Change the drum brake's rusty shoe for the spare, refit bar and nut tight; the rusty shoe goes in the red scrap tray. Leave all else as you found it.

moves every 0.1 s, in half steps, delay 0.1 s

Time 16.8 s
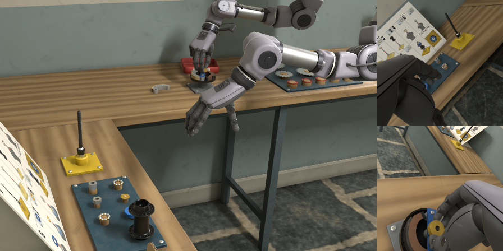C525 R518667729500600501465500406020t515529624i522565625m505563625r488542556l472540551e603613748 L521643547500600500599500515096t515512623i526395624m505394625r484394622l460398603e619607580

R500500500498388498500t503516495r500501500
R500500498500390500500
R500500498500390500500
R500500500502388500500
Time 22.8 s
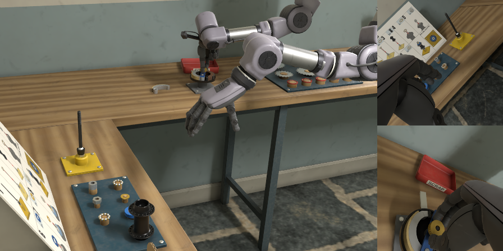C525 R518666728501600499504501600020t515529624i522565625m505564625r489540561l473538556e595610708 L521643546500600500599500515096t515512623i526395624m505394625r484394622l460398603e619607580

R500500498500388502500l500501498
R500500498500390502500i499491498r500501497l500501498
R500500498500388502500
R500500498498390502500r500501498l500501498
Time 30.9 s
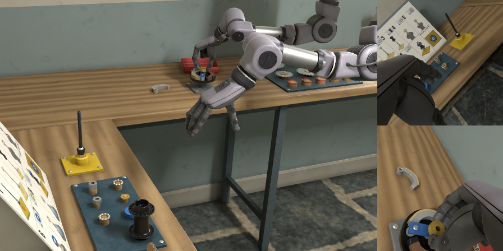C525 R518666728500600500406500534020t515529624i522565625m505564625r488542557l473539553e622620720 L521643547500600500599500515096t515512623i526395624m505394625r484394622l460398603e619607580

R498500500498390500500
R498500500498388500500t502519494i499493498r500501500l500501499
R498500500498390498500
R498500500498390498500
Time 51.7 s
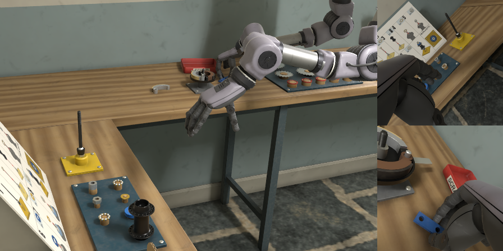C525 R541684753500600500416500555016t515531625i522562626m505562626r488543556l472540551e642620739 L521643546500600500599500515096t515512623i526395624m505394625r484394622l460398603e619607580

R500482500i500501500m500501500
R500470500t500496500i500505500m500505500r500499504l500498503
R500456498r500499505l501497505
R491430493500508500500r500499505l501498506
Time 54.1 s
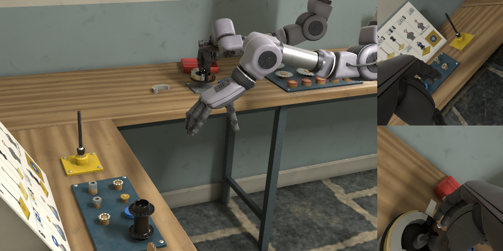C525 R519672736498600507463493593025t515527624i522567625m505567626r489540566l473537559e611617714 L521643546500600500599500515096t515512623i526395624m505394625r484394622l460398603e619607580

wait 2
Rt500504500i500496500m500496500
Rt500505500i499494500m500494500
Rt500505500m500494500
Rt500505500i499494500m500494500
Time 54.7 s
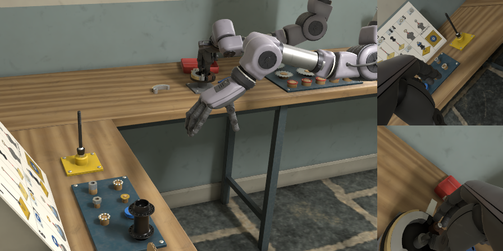C525 R519672736497600507463493593017t515531624i522563626m505563626r489540566l473537559e611617714 L521643546500600500599500515096t515512623i526395624m505394625r484394622l460398603e619607580

Rt500504500i500499500m500494500
Rt500505500m500494500
Rt500501499i500498499m500499499
Rt502518493i499487496m500491495r500500499l500500499
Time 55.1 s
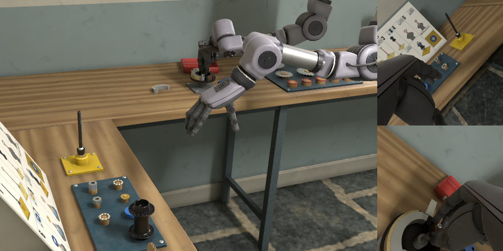C525 R519672736497600507463493593011t515533625i522562626m505558626r489540566l473537559e611617714 L521643546500600500599500515096t515512623i526395624m505394625r484394622l460398603e619607580

Rt504535483i498478492m500483490r500500497l500500498
Rt507545473i498472488m500477486l500500497
Ri498473487r500500497
Rr500500497l500500498
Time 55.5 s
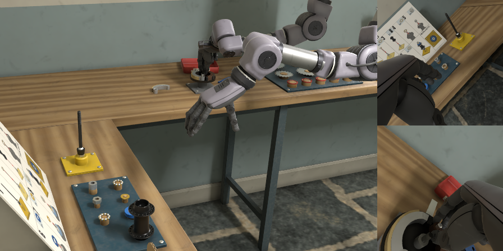C525 R519672736497600507463493593007t514536624i522560626m505556625r489540563l473537557e611617714 L521643546500600500599500515096t515512623i526395624m505394625r484394622l460398603e619607580

R502496500l500500498
R502492500r500500497l500500498
R500488500
R500482500i498473487r500501497l500501498
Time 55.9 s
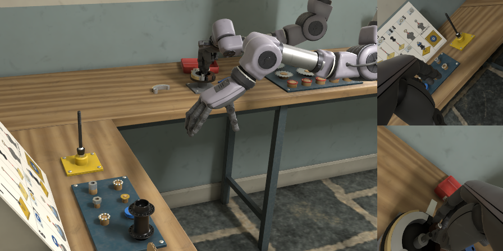C525 R519672736497600506463493593006t514537624i522560626m505556625r489540559l473537554e611618714 L521643546500600500599500515096t515512623i526395624m505394625r484394622l460398603e619607580

R500476500
R500474500
R500464500r500501499l500501498
R502450500
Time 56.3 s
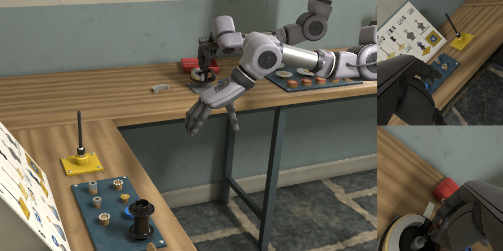C525 R519668736497600506463493593006t514537624i522560626m505556625r488541557l473538553e611618714 L521643546500600500599500515096t515512623i526395624m505394625r484394622l460398603e619607580

R497440520500496500500
R492444553500486500500r500501499l500501499
R486462589500476500500t508541476i498475488m500479487
R484478615500468500500t508541475i498474488
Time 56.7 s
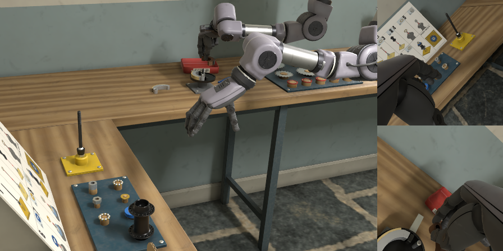C525 R518658743497600506457493590006t514536624i522560626m505556625r488542556l472540551e612618717 L521643546500600500599500515096t515512623i526395624m505394625r484394622l460398603e619607580

R485496623500466500500t508543473i498473487m500478486
R483508628500464500500
R483520622500464500500
R484534615500466500500
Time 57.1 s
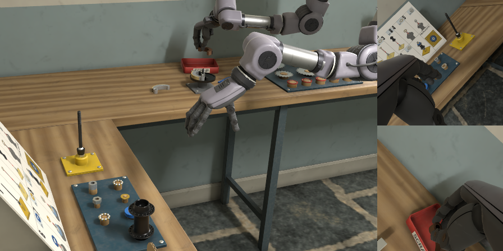C525 R514657769496600505436493576006t514537623i522560626m505556625r488543556l472540550e614618741 L521643546500600500599500515096t515512623i526395624m505394625r484394622l460398603e619607580

R489548595500474500500
R493558565500482502500
R496548530500490502500
R499528510
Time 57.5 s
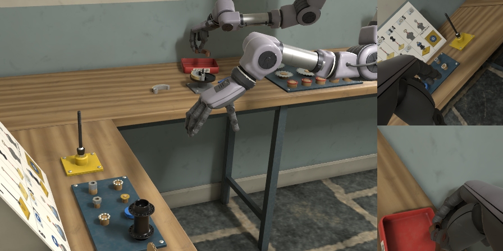C525 R512667786495600504424493564006t514537623i522560626m505556625r488543556l472540550e615613759 L521643547500600500599500515096t515512623i526395624m505394625r484394622l460398603e619607580

hold
Rt507537480i498476489m500481489
Rt506531485i498479491m500484491l500501500
R500510500
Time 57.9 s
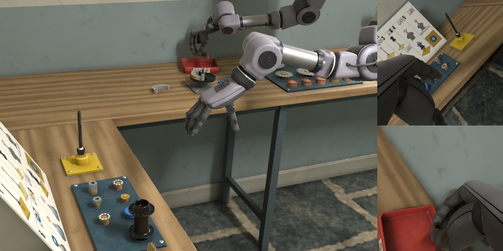C525 R512669787495600505423493564007t515536624i522560626m505556625r488543556l472540550e614613759 L521643546500600500599500515096t515512623i526395624m505394625r484394622l460398603e619607580

R498526500
R498538500
R498538500
R500534500
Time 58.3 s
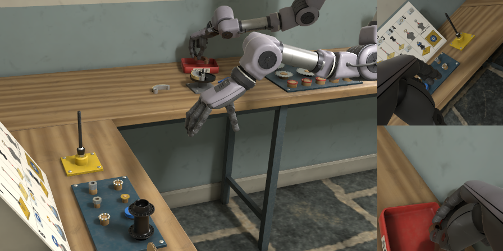C525 R511676787495600505423493564007t515536624i522560626m505556625r488543556l472541550e612614756 L521643546500600500599500515096t515512623i526395624m505394625r484394622l460398603e619607580

R500532500
R500528500
R500522500
R500514500
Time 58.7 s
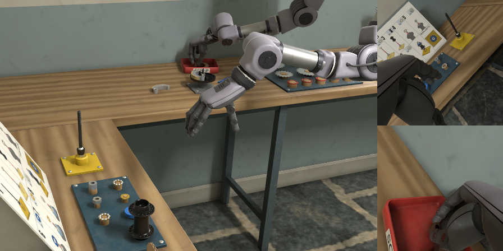C525 R511681787495600505423493564007t515536624i522560626m505556625r488543556l472541550e611614754 L521643546500600500599500515096t515512623i526395624m505394625r484394622l460398603e619607580

hold
hold
hold
Rt502517494i499489496m500492496
Rt499500500i500499500m500499500
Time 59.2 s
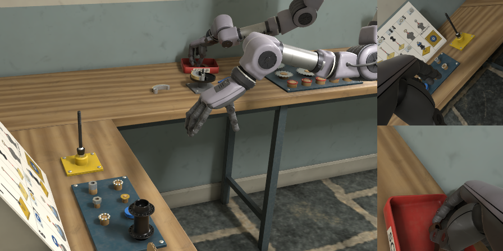C525 R511682787495600505423493564007t515536624i522560626m505556625r488543556l472541550e610614754 L521643546500600500599500515096t515512623i526395624m505394625r484394622l460398603e619607580

Rt500499500i500501500m500501500
hold
R500500502500498500500t500501499i500501499m500501499
R500498502t500500499i500501500
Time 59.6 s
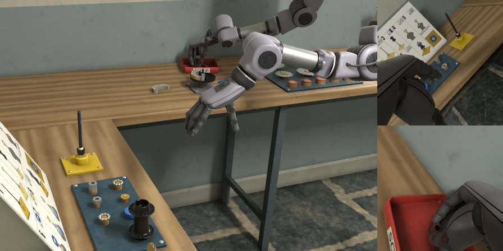C525 R511682787495600505423493563012t515533624i522562626m505558625r488543556l472541550e610614754 L521643546500600500599500515096t515512623i526395624m505394625r484394622l460398603e619607580

R500492500t500496500i500505500m500505500
R500482498t500492500i501508500m500510500r500498505l500498504
R500470500i501505499m500510500r500499505l501497505
R500460502t500496500i500501499m500505500r500500506l500499504
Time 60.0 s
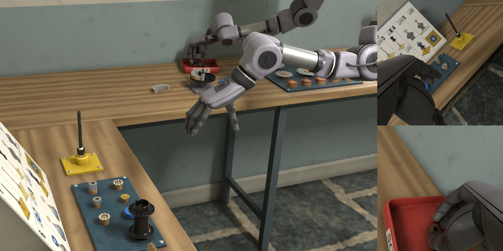C525 R511680786494600504423493563023t515528624i522568626m505565625r488541558l472540553e611614755 L521643546500600500599500515096t515512623i526395624m505394625r484394622l460398603e619607580

R500440500i500499500r500499505l500499505
R500422498t500501500r500499505
R500410500r500499503l500499503
R500412502
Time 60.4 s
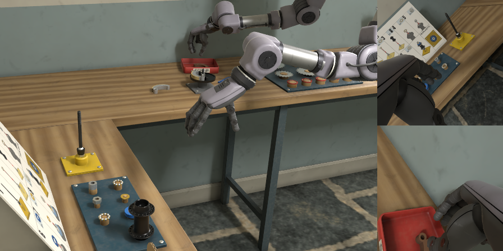C525 R511664787494600505423493563026t515526624i522568625m505568625r489540565l473538559e615613761 L521643546500600500599500515096t515512623i526395624m505394625r484394622l460398603e619607580

R498440500l500500501
R500480500
hold
hold
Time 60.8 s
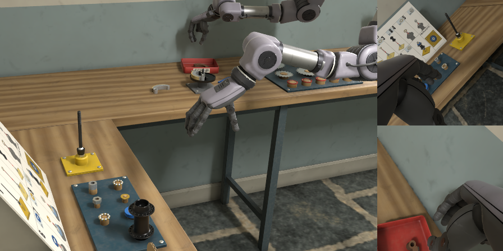C525 R511657787494600505423493563026t515527624i522568625m505568625r489540565l473538559e615611763 L521643546500600500599500515096t515512623i526395624m505394625r484394622l460398603e619607580

Rr500500501
hold
B503501502
B514506507
B530513514
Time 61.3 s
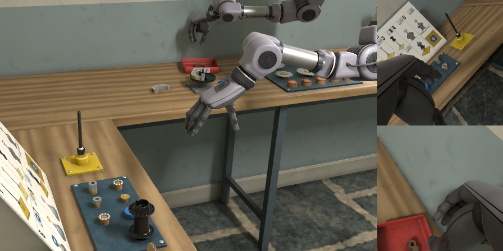C525 R511657786495600505422493563026t515527624i522568625m505568625r489540566l473538559e613611762 L521643546500600500599500515096t515512623i526395624m505394625r484394622l460398603e617607578

B543519519
B550522522
B549521522
B540517518
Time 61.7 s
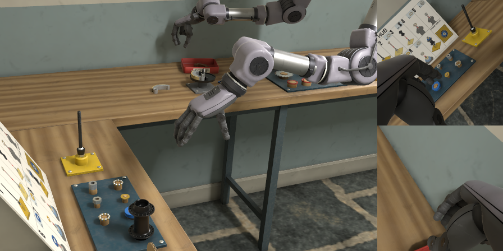C525 R491657770494600504420493559026t515527624i522568625m505568625r489540566l473538559e596611752 L513643531500600500598500520096t515512623i526395624m505394625r484394622l460398603e609607569

B527511512
B511505505
hold
hold
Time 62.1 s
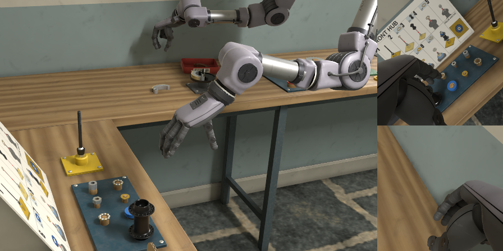C525 R476657756494600504417493556026t515527624i522568625m505568625r489540566l473538559e582611743 L506643518500600500597500524096t515512623i526395624m505394625r484394622l460398603e601607560

hold
hold
hold
hold
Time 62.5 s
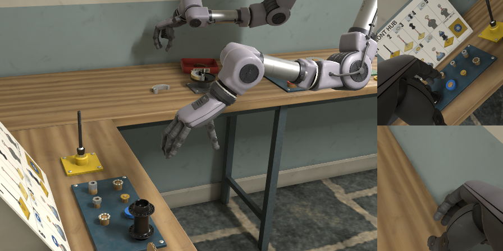C525 R477657757494600504417493556026t515527624i522568625m505568625r489540566l473538559e583611743 L507643519500600500597500523096t515512623i526395624m505394625r484394622l460398603e602607561

R498494486500486500500
R497488468500470498500
R495488448500452498500
R495494434500440498500
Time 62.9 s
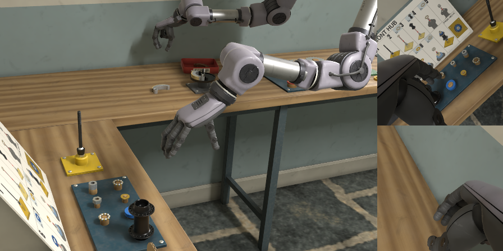C525 R477656754494600504412493548026t515527624i522568625m505568625r489540566l473538559e583611744 L507643519500600500597500523096t515512623i526395624m505394625r484394622l460398603e602607561

R493500422498428498500
R493506416498422498500
R491510414498418500500
R492516410498416500500
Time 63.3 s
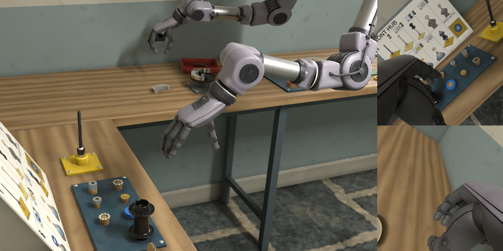C525 R476656739495600501400495502026t515527624i522568625m505568625r489540566l473538559e584611744 L507643519500600500597500524096t515512623i526395624m505394625r484394622l460398603e602607561

R491524414498420500500
R491532416496422500500
R493542426496430500500
R493548438498442502500
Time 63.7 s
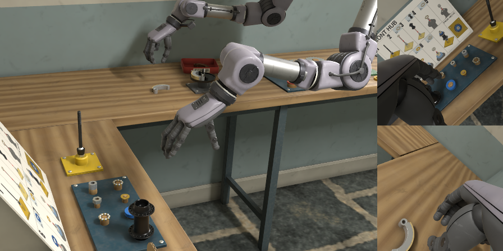C525 R474660722495600498415495448026t515527624i522568625m505568625r489540566l473538559e577611739 L507643519500600500597500524096t515512623i526395624m505394625r484394622l460398603e602607561

R497554458498460502500
R498552474498476500500
R500534490
R500514496500496500500
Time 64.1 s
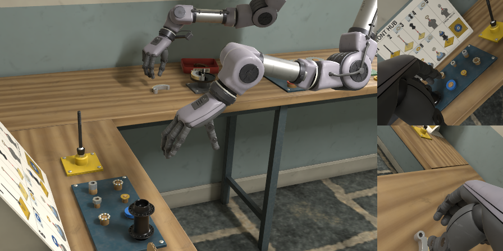C525 R473672712496600495436493424026t515527624i522568625m505568625r489540566l473538559e568610731 L507643519500600500597500524096t515512623i526395624m505394625r484394622l460398603e602607561

R500502500
hold
hold
hold
R500520498
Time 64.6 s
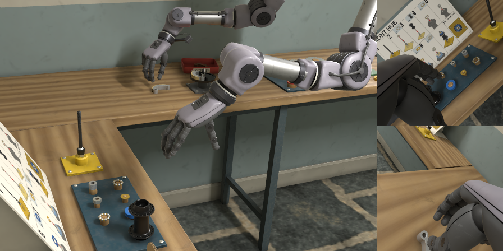C525 R473672711496600495436493423026t515527624i522568625m505568625r489540566l473538559e567610731 L507643519500600500597500524096t515512623i526395624m505394625r484394622l460398603e602607561

R502538496
R502544496500498500500
R500536498
R500530500
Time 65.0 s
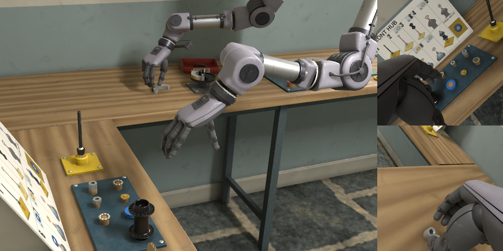C525 R473679711496600495437493423026t515527624i522568625m505568625r489540566l473538559e566610729 L507643519500600500597500524096t515512623i526395624m505394625r484394622l460398603e602607561

R500524500
R500514500
hold
hold
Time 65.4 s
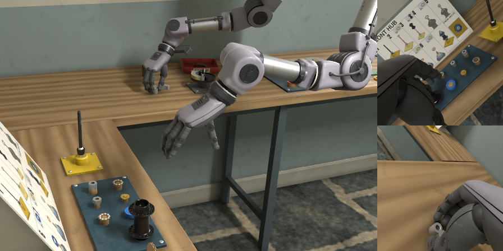C525 R473683711496600495437493423026t515527624i522568625m505568625r489540566l473538559e564610727 L507643519500600500597500524096t515512623i526395624m505394625r484394622l460398603e602607561

hold
Ri500498500m500499500
Rt500504501i499495500m500496501
Ri499495500
Rt500504500i499494500m500495500
Rt500506500i499494500m500494500
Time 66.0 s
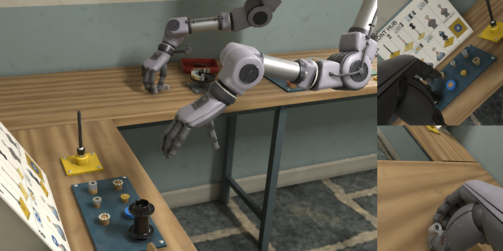C525 R473683711496600495437493423019t515530625i522563626m505564626r489540566l473538559e564610727 L507643519500600500597500523096t515512623i526395624m505394625r484394622l460398603e602607561

Ri499494500m500494500
Rt499500500i500498500m500494500
Rt500499499i500499499m500494499
Rm500494499
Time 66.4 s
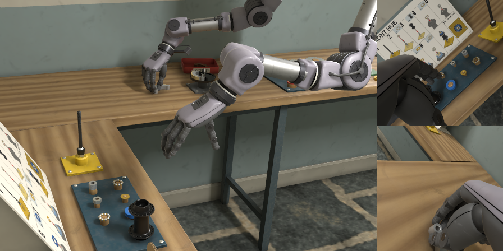C525 R473683711496600495437493423012t515531625i522559626m505557626r489540566l473538559e564610727 L507643519500600500597500523096t515512623i526395624m505394625r484394622l460398603e602607561

Rt501509498i500495499m500498499r500500499
Rt502521494i499490497m500495497r500500497l500500498
Ri499490497
R500498500t502520494i499488496m500492496r500500497l500500497
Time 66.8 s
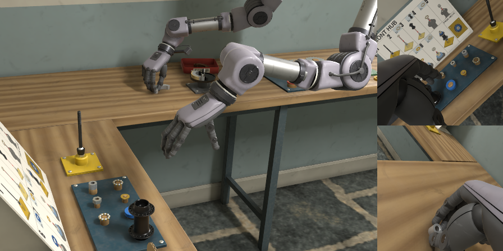C525 R473683711496600495437493423009t515533624i521559626m505555625r489540565l473538559e564610727 L507643519500600500597500523096t515512623i526395624m505394625r484394622l460398603e602607561

R500490500t502521492i499487495m500491495r500500497
R500480500i499486495r500500497l500500498
R500468500t503522492r500500497l500500498
R502456502500502500500r500501497l500500498
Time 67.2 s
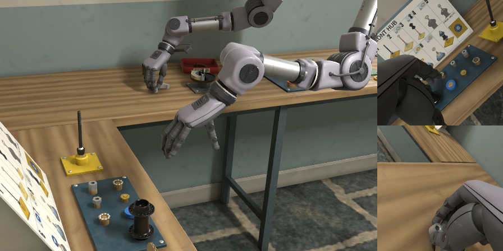C525 R473681711496600495437493423008t514534624i521558626m505555625r489540561l473538556e565610728 L507643519500600500597500523096t515512623i526395624m505394625r484394622l460398603e602607561

R508440506500512500500t503524491i499485494m500490495l500500498
R518430510500524498500t504527489i499484493m500489494r500501497l500501498
R534434519500540496500t504529488i499483493m500488494l500501498
R548442527500558496500r500501498l500501498
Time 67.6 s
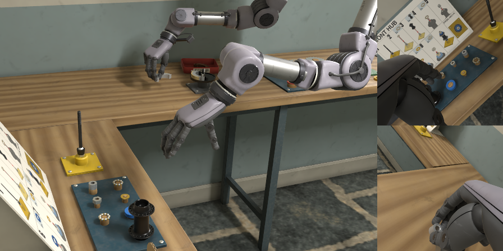C525 R476668712496600496428494430008t514534624i521558626m505555625r488542557l473538553e576613734 L507643519500600500597500523096t515512623i526395624m505394625r484394622l460398603e602607561

R561454533502574498500r500501499
R569462535502584498500l500501499
R571472537502588498500
R569482539502588498500
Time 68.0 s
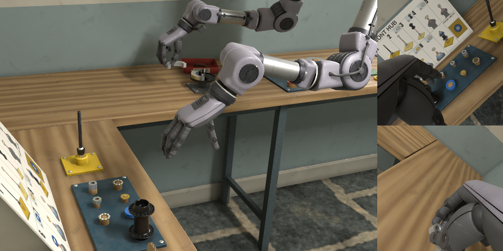C525 R488659719496600498403496476007t514534624i521558626m505555625r488543556l472539551e596617736 L507643519500600500597500523096t515512623i526395624m505394625r484394622l460398603e602607561

R569488539502590500500
R571494539502588500500
R571500539504588500500
R571506539504588500500
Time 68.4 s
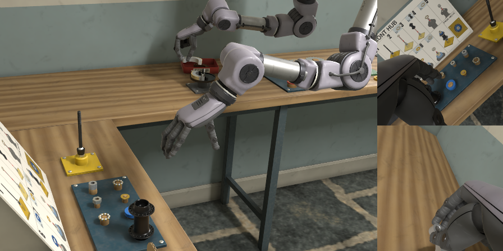C525 R503656727496600501407496537007t514534624i521558626m505555625r488543556l472540551e609619728 L507643519500600500597500524096t515512623i526395624m505394625r484394622l460398603e602607561

R567510537504586502500
R559518533504576502500
R546524527502558500500
R534530519502542498500
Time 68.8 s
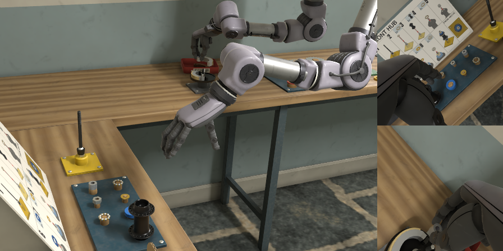C525 R514657734495600505437494578007t514534624i521558626m505555625r488543556l472540551e613620723 L507643519500600500597500524096t515512623i526395624m505394625r484394622l460398603e602607561

R518520510502522498500
R506510502
R500502500
hold
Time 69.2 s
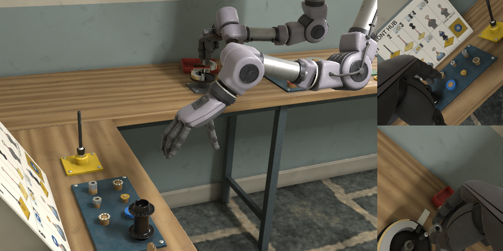C525 R519662737497600506454493588007t514534624i521558626m505555625r488543556l472540551e614620720 L507643519500600500597500524096t515512623i526395624m505394625r484394622l460398603e602607561

R500502500
R498512500496506498500
R496522502494510498500
R496522502496510500500
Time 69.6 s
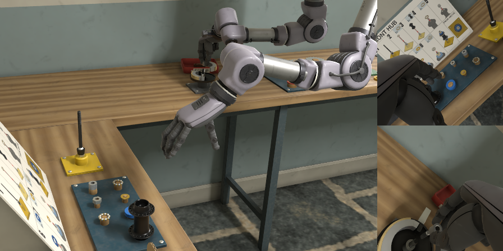C525 R519664737498600504457495590007t514534624i521558626m505555625r488543556l472540551e612620721 L507643519500600500597500524096t515512623i526395624m505394625r484394622l460398603e602607561

R500518502t505528488i499482493m500489495
R502516500
R502516500500502500500
R500516500
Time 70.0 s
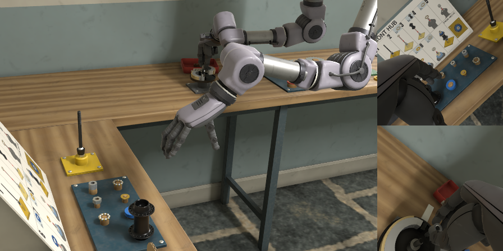C525 R519667737498600504459496591007t515534624i521558626m505555625r488543556l472540551e612620720 L507643519500600500597500524096t515512623i526395624m505394625r484394622l460398603e602607561

R500514500500504500500
R500514500
R500514500500504500500
R502514500
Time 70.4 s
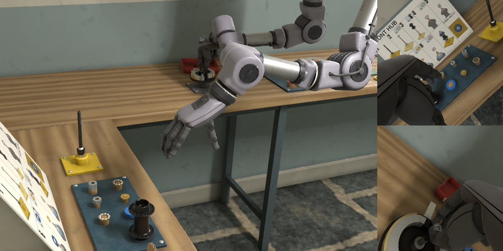C525 R518670737498600504461496592007t515534624i521558626m505555625r488543556l472540551e611620719 L507643519500600500597500524096t515512623i526395624m505394625r484394622l460398603e602607561

R502512500
hold
hold
hold
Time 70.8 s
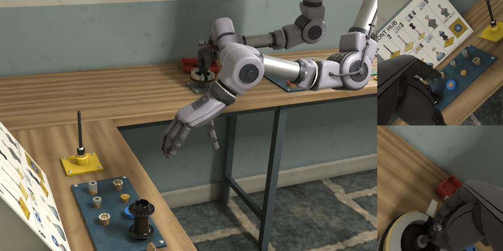C525 R519672737498600504462496592007t515534624i521558626m505555625r488543556l472540551e611620719 L507643519500600500597500524096t515512623i526395624m505394625r484394622l460398603e602607561

R500502500t502514495i499490496m500495497
Rt500499500i500499500m500499500
Ri500501500m500501500
R502500500i500501500
Rt500501500i500501500m500502500
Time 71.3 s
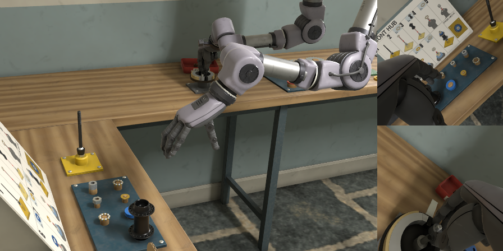C525 R518672737498600504462496592011t515531625i522559626m505555625r488543556l472540551e611621719 L507643519500600500597500523096t515512623i526395624m505394625r484394622l460398603e602607561

R500500500t500500499i500501500m500502500
R500494500t500496500i501505500m500506500
R500486500t500492500i501509499m500512500r500498505l500499504
R500476500t500493500i501508499m500510500r500499505l501498505
R500470500t500497500i500504500m500505500r500499505l501498506
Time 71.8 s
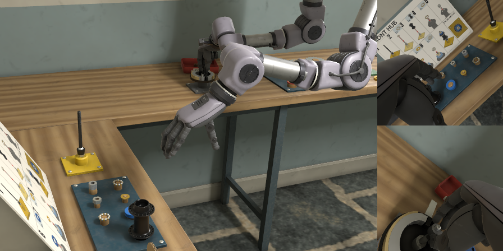C525 R519671737498600504462496592020t515528625i522564626m505562625r488542557l472539552e611620719 L507643519500600500597500523096t515512623i526395624m505394625r484394622l460398603e602607561

R500458500t500501500r500499505l500499504
R500452500i500499500r500499505l500500503
R498466500
hold
